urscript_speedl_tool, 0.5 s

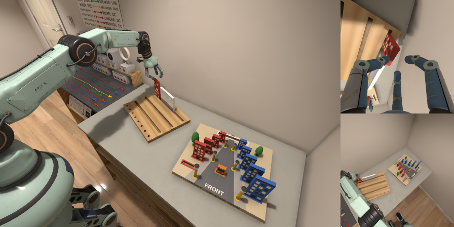R -102 493 916, 26 95 17, 80 -31 52, 39, tips 0 -28 146, 24 14 147, -24 14 147. Base. Camera 683, -2 67 74, 100 3 0

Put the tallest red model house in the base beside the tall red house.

speedl(in_tool([-0.002, -0.024, 0.072, 0.00, -0.01, 0.02]), a=5)
rq_move(185)
set_thumb([0.000, 0.000, 0.000])
set_index([0.000, 0.000, 0.000])
set_middle([0.000, 0.000, 0.000])
set_base([0.000, 0.000, 0.000])
